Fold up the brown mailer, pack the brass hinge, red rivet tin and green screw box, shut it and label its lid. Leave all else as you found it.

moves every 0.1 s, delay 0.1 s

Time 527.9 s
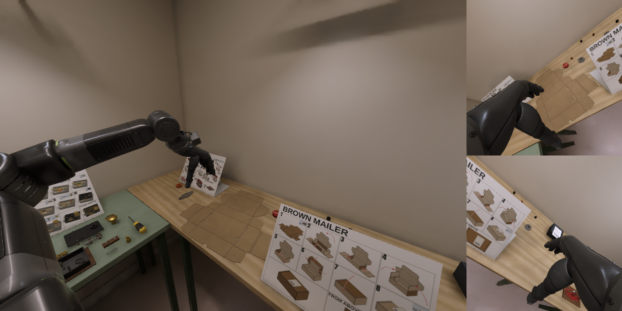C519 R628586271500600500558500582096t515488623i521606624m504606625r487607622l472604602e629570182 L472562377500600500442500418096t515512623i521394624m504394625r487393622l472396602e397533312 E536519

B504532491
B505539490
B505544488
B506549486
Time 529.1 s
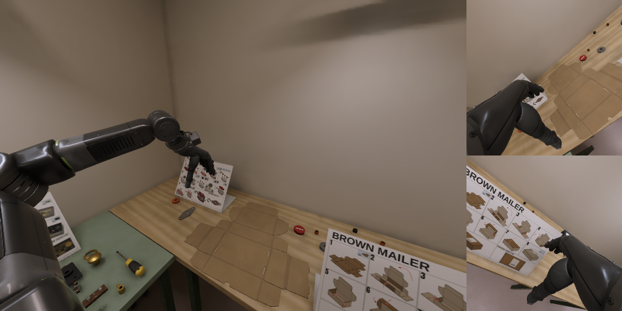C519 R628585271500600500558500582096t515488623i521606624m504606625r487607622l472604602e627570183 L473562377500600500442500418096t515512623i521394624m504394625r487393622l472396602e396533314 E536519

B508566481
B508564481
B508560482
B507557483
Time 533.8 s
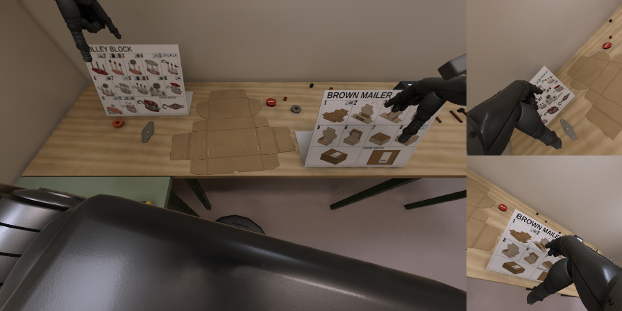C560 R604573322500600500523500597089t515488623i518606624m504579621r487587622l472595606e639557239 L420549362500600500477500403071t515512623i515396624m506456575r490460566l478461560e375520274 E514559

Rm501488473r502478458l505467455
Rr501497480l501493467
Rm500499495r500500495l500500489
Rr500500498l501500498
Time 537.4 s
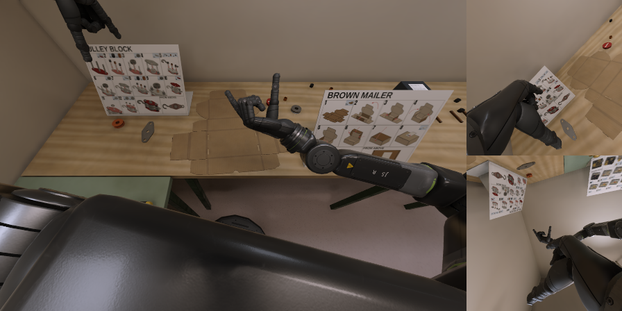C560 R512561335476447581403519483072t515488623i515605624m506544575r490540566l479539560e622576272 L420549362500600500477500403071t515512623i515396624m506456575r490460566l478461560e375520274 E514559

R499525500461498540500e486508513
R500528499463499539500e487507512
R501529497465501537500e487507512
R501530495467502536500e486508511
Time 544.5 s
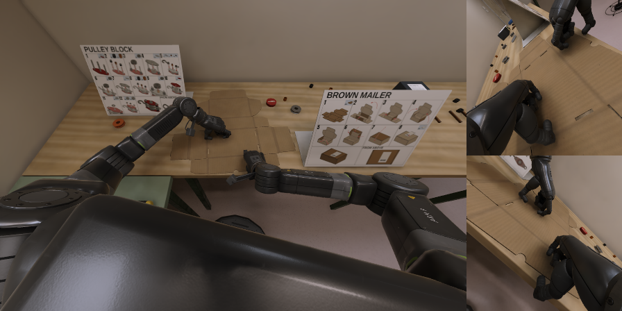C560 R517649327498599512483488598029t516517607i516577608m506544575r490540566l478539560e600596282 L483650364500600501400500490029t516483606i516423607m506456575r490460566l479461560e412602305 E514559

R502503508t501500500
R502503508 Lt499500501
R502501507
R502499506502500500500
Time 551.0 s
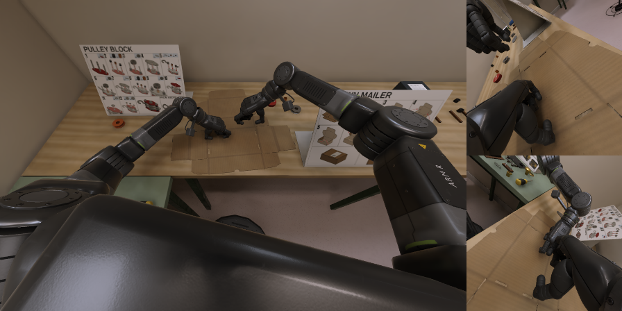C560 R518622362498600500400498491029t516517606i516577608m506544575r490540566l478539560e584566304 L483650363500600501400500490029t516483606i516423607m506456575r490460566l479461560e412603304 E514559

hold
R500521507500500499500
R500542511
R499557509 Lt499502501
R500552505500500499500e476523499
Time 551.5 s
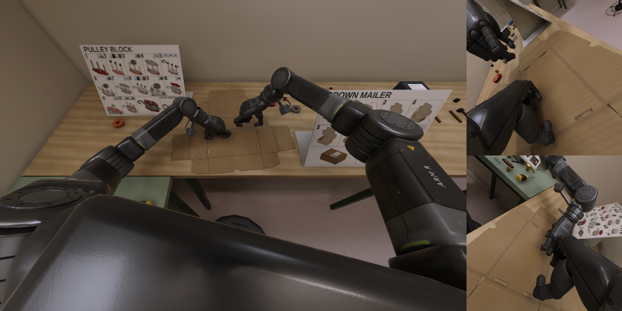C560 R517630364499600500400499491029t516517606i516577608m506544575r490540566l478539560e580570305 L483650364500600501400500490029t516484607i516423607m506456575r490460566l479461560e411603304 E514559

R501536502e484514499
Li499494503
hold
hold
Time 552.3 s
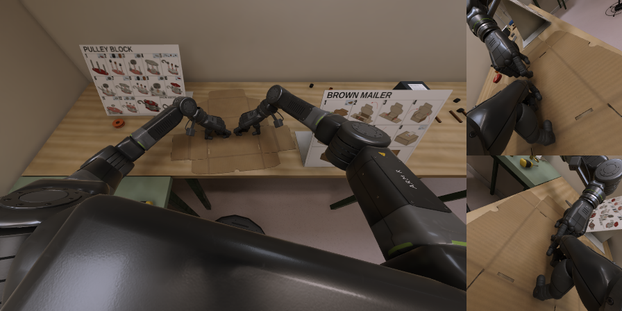C560 R518646365500600500400500491029t516517606i516577608m506544575r490540566l478539560e571577305 L484649363500600501400500491029t516484607i516423607m506456575r490460566l479461560e412602304 E514559

R501516503 L499507498
R501511501 L500506498
Rt499499500 L500506498
R500507498500501500500 L498506498499501500500t499502501i499497502
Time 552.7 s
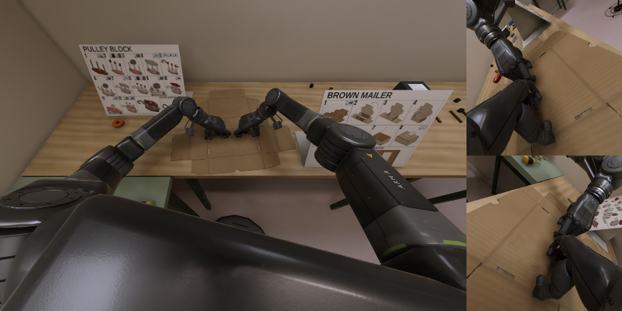C560 R518649366500600500401500489028t517517606i516577607m506544575r490540566l478539560e567579304 L483649363500600501400500491029t515483607i516422608m506456575r490460566l479461560e411602304 E514559

R496507495500502500500 L495506497499503500500t501497500i501503500m500500498r500500499l500500499
R492507492499504500500 L490506496499505501500t501493499i501508498m500500497r500500497l500500497
R487507488499505501500 L486506495499506502500t502491499i502511497m500500497l501500497
R484507485499506501500t500499501 L483505494499506501500t502494499m500500497r500500497
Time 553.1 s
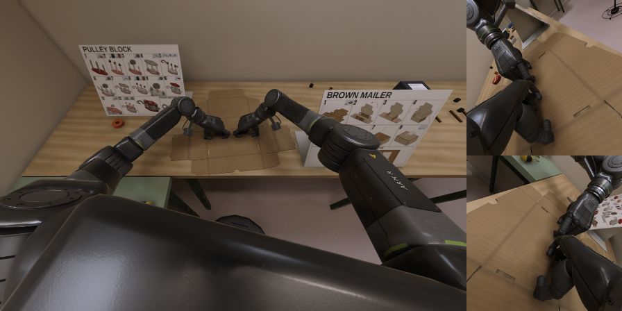C560 R516649365501600501400501492028t515517607i516576607m506544575r490540566l478539560e569579304 L482650362501600500400501494026t514480607i516424607m506456573r490460565l479461558e410602303 E514559

R482507483499506501500i499502502 L482504493500507500500t502501500i500501500m500500497r500500497l501499497
R481507482499507500500t502499501e512502496 L481503493500507500500t501513502i498492502m500500503r500500502l500500502
R480507481499507501500t504499501e510501497 L481503494500507500500t500516503r500499503l500500502
R481507481499507501500t504499500i499503501 L481503494499507501500t500515502i499492502l500501503
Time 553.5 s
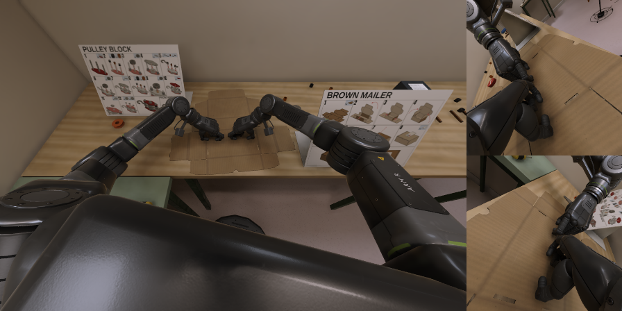C560 R510649361500600501400500501028t513517607i516576607m506544575r490540566l478539560e575579302 L476650360501600501400501503018t516475605i517429606m506456570r490460562l479460556e407601302 E514559

R481507481499507501500t504499500i499504501 L481505494499508501500t501511501r500500502l500500502
R482507482499507500500t505499500i499504501 L481505494499507501500i500497501
R482507483499507500500t505499500 L482506494499507500500t502508500
R484507485499506500500t506499500 L483506495499506500500i499500500
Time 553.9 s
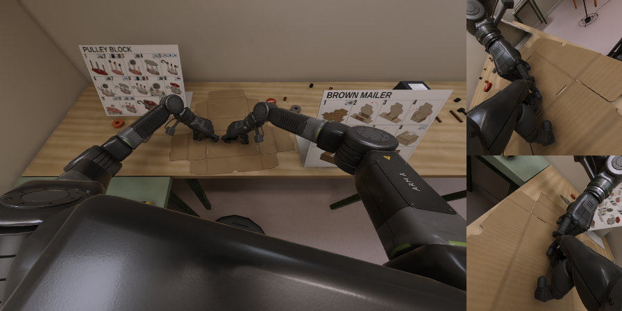C560 R503649355500600501401500511029t514516607i516577607m506544575r490540566l478539560e578578302 L469649359500600501401500513031t515484607i516420608m506456574r490460566l479461559e404599301 E514559

R486507486499505501500i499503502 L484506495499505500500t503506499i500501500
R490507488499503501500 L488506496499503500500i500502500
R494507491 L492506497499502500500i500502500
Lt503505499i500502500
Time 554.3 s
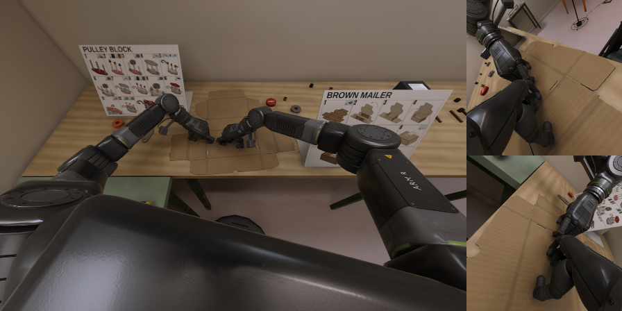C560 R498649352500600501402499518029t517517607i516578607m506544575r490540566l478539560e578577302 L465649358500600501402500520032t515486608i516420608m506456574r490460566l479461559e402598301 E514559

Lt503504499
Lt503504498i500502499
L497506498t503503498
R499499496 L498498498
R500485498500501500500t502499500 L500485498
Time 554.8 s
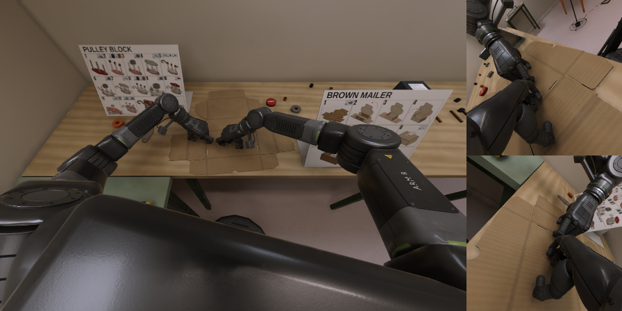C560 R498649351499600501402499518029t517517607i516578608m506544575r490540566l478539560e578577302 L464649358500600501402500521031t515485607i516423607m506456574r490460566l479461559e402598301 E514559

R500475496501507500500i500502501 L507477501500498499500t503502498
R500473488502515501500t497500500i500499499e519469503 L517476503501495500500t499499499i500499500
R500480478502521501500i500498499e521473500 L524483503500492500500t498498499
R499486476501523502500t498501500e519491495 L528490504500490500500
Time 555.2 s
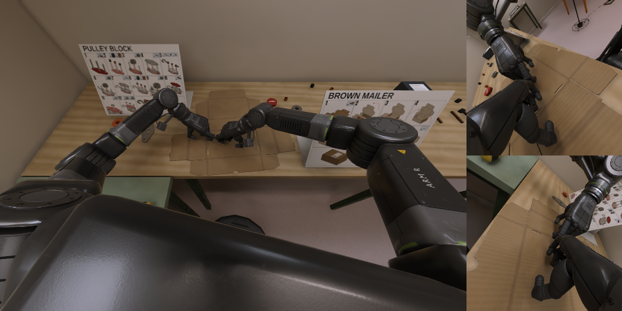C560 R498642349500600501404499527031t518516607i516580609m506544575r490540566l478539560e584570302 L468643358500600500402500518031t518485607i516423607m506456574r490460566l479461559e403596301 E514559

R497491475501524502500e516516489 L531496505500488500500t499499500
R496493475501526502500e511527487 L534500507500487500500
R496493472502530502500 L538501508500485500500
R496492471503532502500 L533500507500487500500
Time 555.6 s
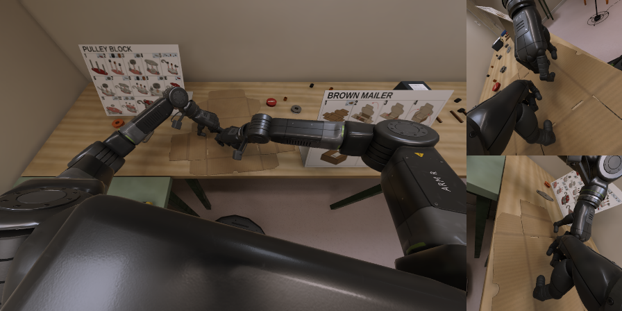C560 R497638339498600503418497557029t516517607i516578608m506544575r490540566l478539560e590573299 L479641360500600500400500502030t516484607i516422607m506456574r490460566l479461559e408598304 E514559

R496492470503533502500 L520499503
R496492470502533501500
R495492470502532501500
R495492468502533501500e468526497
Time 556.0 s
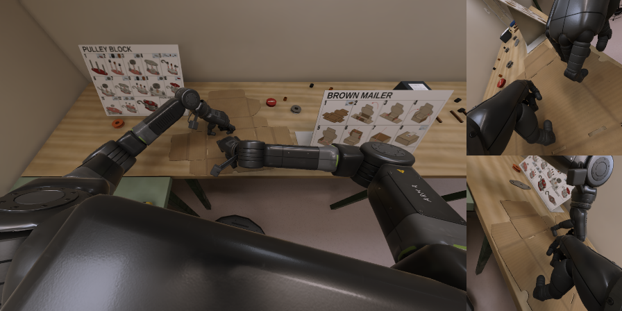C560 R495635328498600508450492586029t516517607i516578608m506544575r490540566l478539560e588586295 L488641362500600499400500491030t516484607i516422607m506456574r490460566l479461559e413600306 E514559

R495492468502533502500e463524498
R496499470502531501500
R497515474502526500500
R498521481501518500500
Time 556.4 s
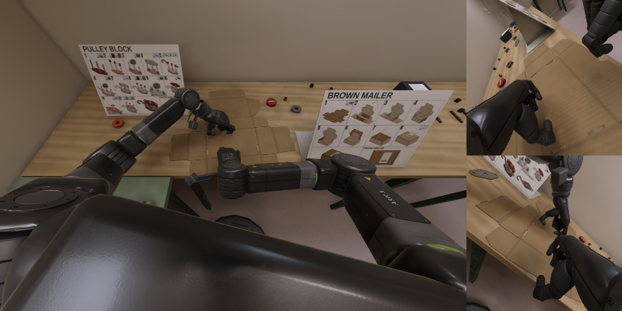C560 R493633316499599511493489599029t516517607i516578608m506544575r490540566l478539560e575596293 L488641362500600499400500491030t516484607i516422607m506456574r490460566l479461559e413600306 E514559

R499515489500509500500
hold
hold
R501499499500500499500
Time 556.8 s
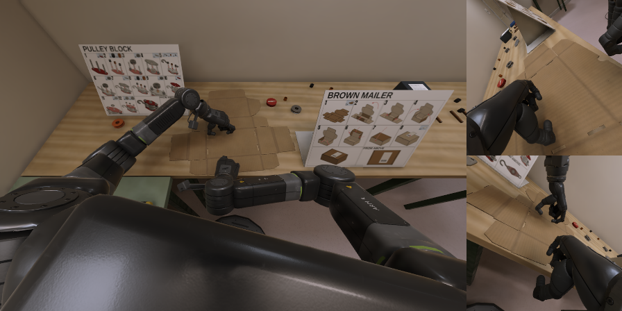C560 R493638311500599512510488599029t516517607i516578608m506544575r490540566l478539560e569602289 L488641363500600500400500491030t516484607i516422607m506456574r490460566l479461559e413600306 E514559

hold
hold
hold
hold
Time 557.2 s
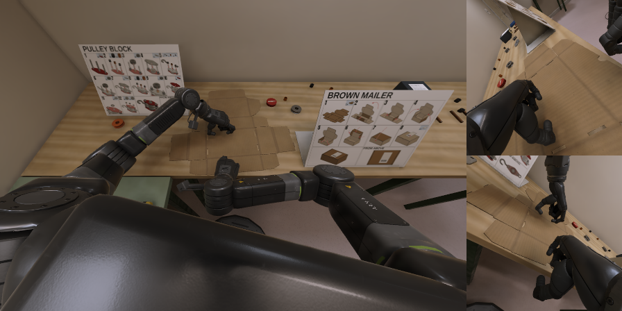C560 R493638311501599512510488599029t516517607i516578608m506544575r490540566l478539560e568602289 L488641363500600499400500491030t516484607i516422607m506456574r490460566l479461559e413600306 E514559

hold
R500499498 L501498498
R500499497
hold
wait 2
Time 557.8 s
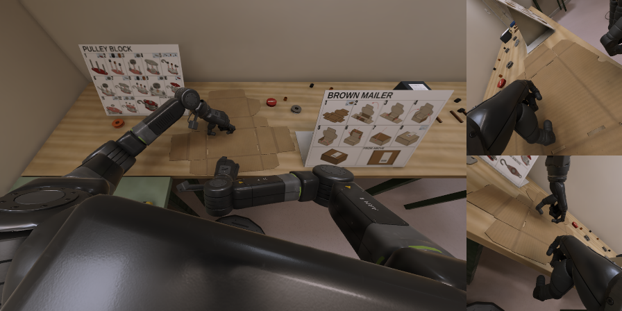C560 R493638311501599512510488599029t516517607i516578608m506544575r490540566l478539560e568602289 L488641362500600499400500491030t516484607i516422607m506456574r490460566l479461559e413600306 E514559

Li500500501
L501499499t501502505i499496508
Lt501510513i498486515
Lt500520516i499477515
Lt497524511i500479508
Lt499518503
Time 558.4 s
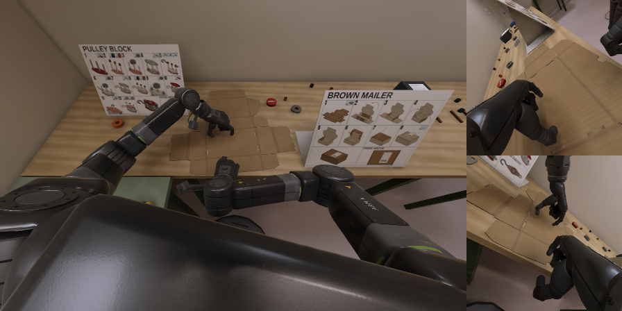C560 R493638311501599512510488599029t516517607i516578608m506544575r490540566l478539560e568602289 L488641362500600499400500491055t517498623i514402624m506456574r490460566l479461559e413600306 E514559

Lt499509499i501496499
Lt500504499
hold
hold
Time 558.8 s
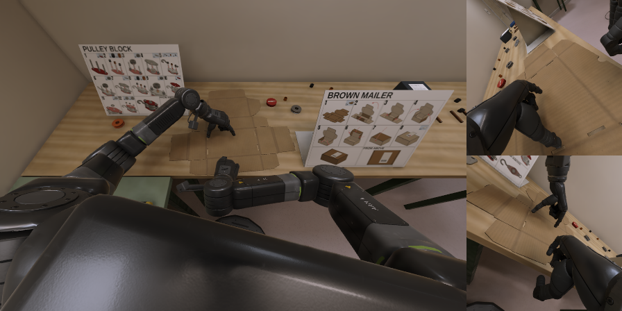C560 R493638311501599512510488599029t516517607i516578608m506544575r490540566l478539560e568602289 L488641362500600499400500491072t515512623i515395623m506456574r490460566l479461559e413600306 E514559

hold
L501500499
L501506499
L501512499
L501515499
L501513499501500500500
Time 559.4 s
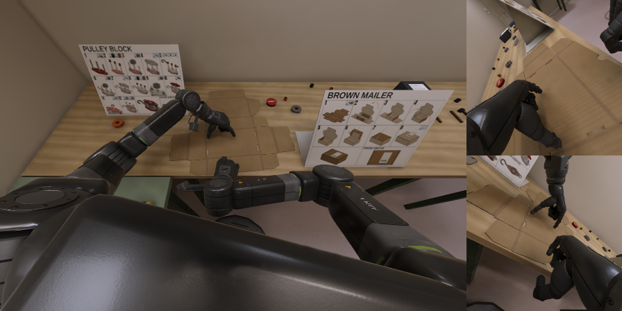C560 R493638311501599512510488599029t516517607i516578608m506544575r490540566l478539560e568602289 L488644362500600499400500491072t515513623i515394623m506456574r490460566l479461559e414601306 E514559

L501508499
L499504499
R501499500 L497504499500501500500t500498501
L495504498499502500500
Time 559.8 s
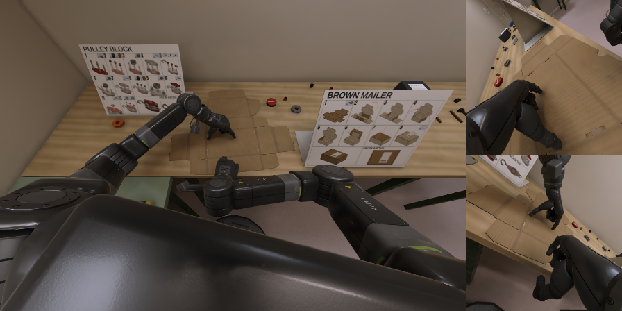C560 R493638311501599512510488599029t516517607i516578608m506544575r490540566l478539560e568603290 L488646363500600501400500491073t515514622i515394623m506456574r490460566l479461559e414602306 E514559

L492504498499504500500
L490505498500505500500
L489505498500505500500i500501500
L488505497500505500500i501502500
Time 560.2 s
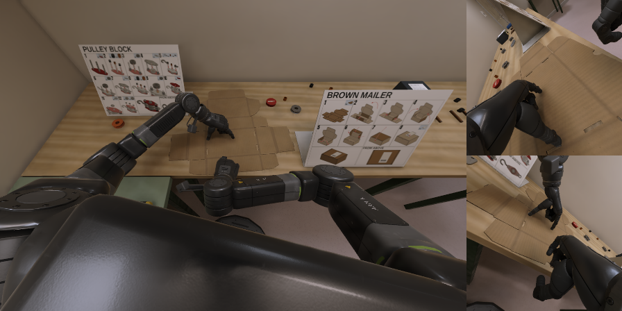C560 R492638311501599512510488599029t516517607i516578608m506544575r490540566l478539560e568602290 L486646362500600500400500495070t516509624i515393623m506456574r490460566l479461559e413602306 E514559

L489505497500505500500t499503499i501503501
L491505497499504499500t499504498i501504501
L494505498499503499500i501506502
Lt499505498i500507502
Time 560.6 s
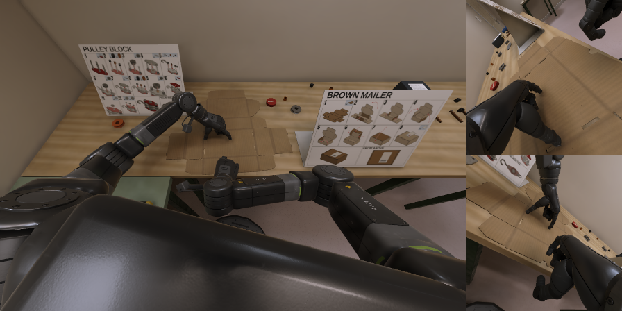C560 R493638311501599512510488599029t516517607i516578608m506544575r490540566l478539560e568602290 L483646362500600501400500501070t515510624i515394623m506456574r490460566l479461559e411601305 E514559

Li501508503
Li501510503
Li501512503
Lt500501499i501512503
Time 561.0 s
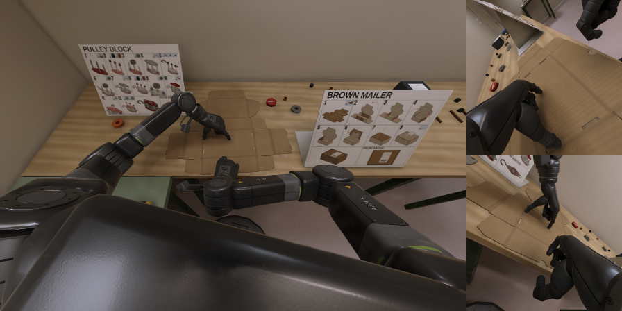C560 R492638311501599512510488599029t516517607i516578608m506544575r490540566l478539560e568602290 L483646361501600500400501502072t515513622i515396624m506456574r490460566l479461559e411601305 E514559

hold
Lt501498500
Lt501497501
Lt501495502
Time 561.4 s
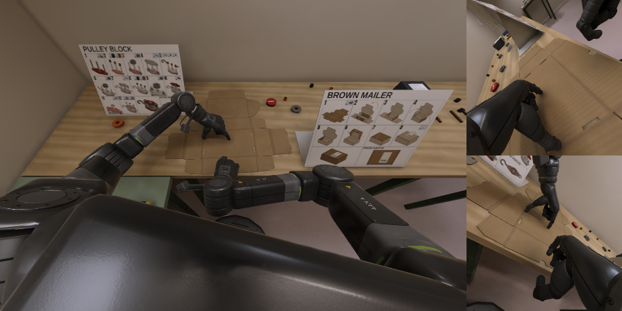C560 R493638311501599512510488599029t516517607i516578608m506544575r490540566l478539560e568602290 L483646362501600500400501503072t515514622i515398625m506456574r490460566l479461559e411601305 E514559

Lt501493502
Lt501493502
hold
Lt501495501
Lt501496501
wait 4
L496507497500502501500
L492509496500505501500i500510502
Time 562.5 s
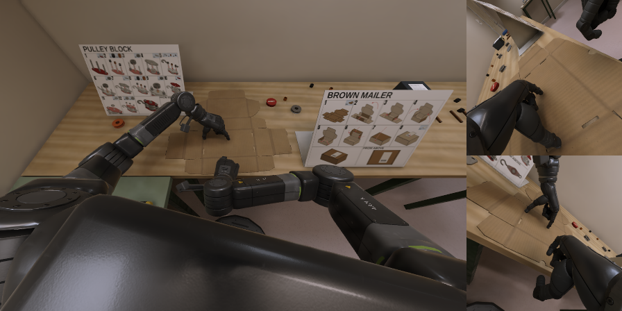C560 R493638311501599512510488599029t516517607i516578608m506544575r490540566l478539560e568602290 L483646362501600500400501503069t515511623i515399625m506456574r490460566l479461559e411601305 E514559

L490509495499506501500
L488510495499507501500
L487510495499507501500
L486510495499507501500i502507502
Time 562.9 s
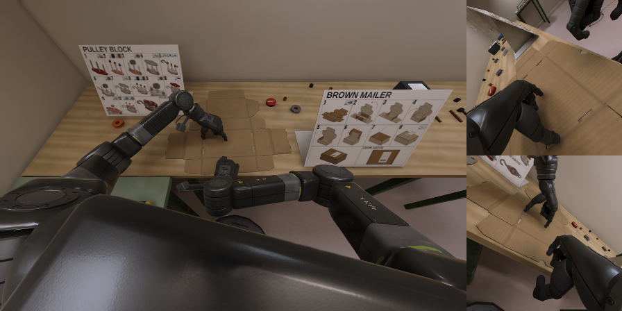C560 R492638311501599512510488599029t516517607i516578608m506544575r490540566l478539560e567603290 L479645361500600501401500512061t515505624i514402625m506456574r490460566l479461559e409600306 E514559

L486510495499507501500
L486510495499507500500
L486511495499507500500t502505499i503506501
L487511495499507500500i503505501
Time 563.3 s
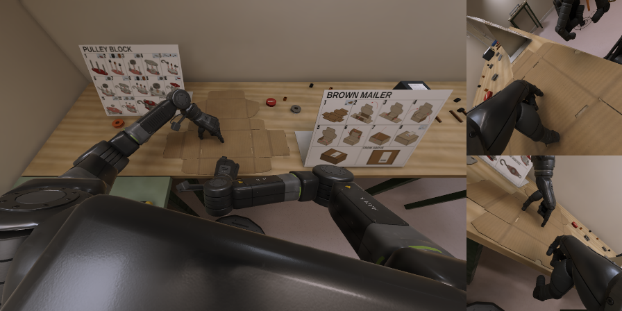C560 R492638311501599512510488599029t516517607i516578608m506544575r490540566l478539560e567602290 L476645359500600501402500521059t515503624i515403626m506456574r490460566l479461559e408599305 E514559

L490511496i503504501
hold
hold
L495510497t502502500
